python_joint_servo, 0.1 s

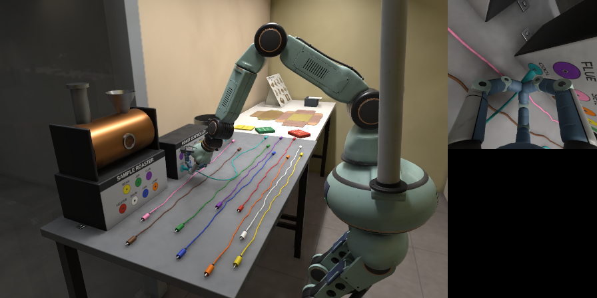R joints -11 44 106 44 -18 32, 609 76 41, 61 -9 -79, 26 -92 30, 1, tips 0 -9 133, 7 3 130, -6 6 133. Torso joints 287. Base. Camera 4 1033 534, 40 -85 -34, -91 -42 -1
arm.servo_j([-0.197, 0.766, 1.845, 0.773, -0.322, 0.565])
arm.gripper.move(0.001)
arm.move_thumb(0.000, -0.009, 0.133)
arm.move_index(0.007, 0.003, 0.130)
arm.move_middle(-0.006, 0.006, 0.133)
torso.move(0.287)
base.move(0.000, 0.000, 0.000)

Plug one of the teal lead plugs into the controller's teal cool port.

arm.servo_j([-0.193, 0.781, 1.807, 0.826, -0.306, 0.510])
arm.gripper.move(0.000)
arm.move_thumb(0.000, -0.003, 0.129)
arm.move_index(0.004, 0.002, 0.128)
arm.move_middle(0.001, 0.000, 0.127)
